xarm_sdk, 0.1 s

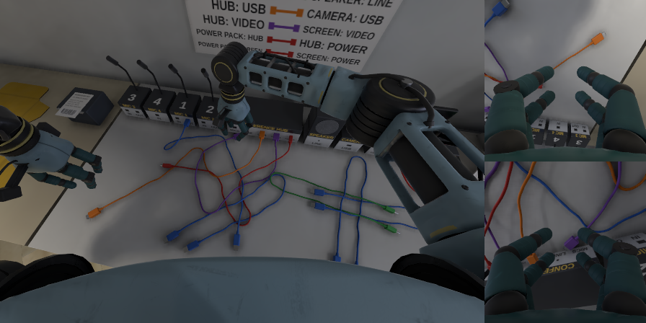R 504 25 92, -2 0 -100, 45 89 -1, 30, tips 19 -23 131, 19 23 131, -19 23 131, -19 -23 131. L 300 349 187, 2 -1 -100, 1 100 -1, 27, tips 18 22 131, 19 -21 131, -19 -22 131, -19 22 131. Base. Head 0 60. Camera 119 2 568, 50 0 -87, 0 -100 0
right.set_servo_cartesian([504.0, 24.7, 92.2, -179.3, -0.8, 153.0])
right.set_gripper_position(228)
right.move_thumb(18.6, -23.3, 131.2)
right.move_index(18.6, 22.9, 131.1)
right.move_middle(-18.6, 22.8, 131.2)
right.move_ring(-18.6, -22.6, 131.3)
left.set_servo_cartesian([299.7, 349.2, 187.0, -179.2, 1.2, 179.7])
left.set_gripper_position(205)
left.move_thumb(18.4, 21.8, 131.3)
left.move_index(18.6, -21.3, 131.0)
left.move_middle(-18.6, -21.6, 131.1)
left.move_ring(-18.6, 21.9, 131.1)
base.move(0.0, 0.0, 0.0)
head.move(-0.1, 60.1)

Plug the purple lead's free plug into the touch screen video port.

right.set_servo_cartesian([520.3, 51.0, 68.5, -180.2, -0.1, 151.6])
right.move_index(18.6, 22.3, 131.0)
right.move_middle(-18.6, 22.9, 131.2)
right.move_ring(-18.6, -22.1, 131.4)
left.set_servo_cartesian([290.6, 369.4, 189.2, -179.6, 0.4, 180.1])
left.set_gripper_position(207)
left.move_index(18.6, -21.3, 131.1)
left.move_middle(-18.6, -21.6, 131.2)
left.move_ring(-18.6, 22.5, 131.1)
base.move(0.3, -0.1, 0.0)
head.move(-0.1, 60.0)
